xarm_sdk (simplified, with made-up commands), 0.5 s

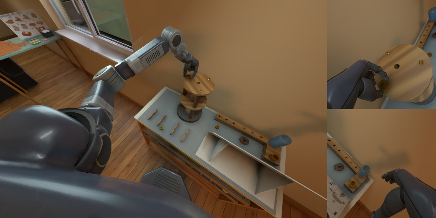R 392 -572 300, 0 0 -100, 100 0 0, 96, tips 15 -12 123, 21 106 124, 4 106 125, -13 107 122, -28 104 102. L 625 96 325, 0 0 -100, -74 68 0, 5, tips -2 -32 124, 30 -59 126, 7 -45 69, -10 -42 62, -21 -41 56. Base. Head 23 55. Camera 100 27 724, 53 23 -82, 39 -92 0
right.set_servo_cartesian([392.2, -572.4, 300.4, -179.9, -0.1, 90.0])
right.set_gripper_position(850)
right.move_thumb(15.0, -12.0, 123.1)
right.move_index(21.1, 105.7, 124.2)
right.move_middle(4.0, 106.3, 125.3)
right.move_ring(-12.5, 106.7, 121.6)
right.move_little(-28.1, 104.4, 102.2)
left.set_servo_cartesian([624.8, 95.8, 324.5, 179.9, 0.0, -132.5])
left.set_gripper_position(40)
left.move_thumb(-1.8, -32.4, 124.1)
left.move_index(30.4, -59.2, 126.0)
left.move_middle(6.7, -44.7, 69.4)
left.move_ring(-9.8, -42.2, 61.6)
left.move_little(-21.2, -40.8, 55.7)
base.move(0.0, 0.0, 0.0)
head.move(23.1, 54.9)

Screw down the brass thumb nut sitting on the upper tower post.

right.set_servo_cartesian([392.1, -572.4, 300.5, -179.8, -0.1, 90.0])
left.set_servo_cartesian([624.7, 95.7, 324.5, 179.9, 0.0, -132.6])
left.set_gripper_position(130)
left.move_thumb(15.0, -27.3, 123.3)
left.move_index(15.6, -64.7, 125.1)
left.move_middle(6.6, -44.6, 69.5)
left.move_ring(-9.9, -42.1, 60.8)
left.move_little(-20.8, -40.8, 55.8)
base.move(-0.1, -0.1, 0.0)
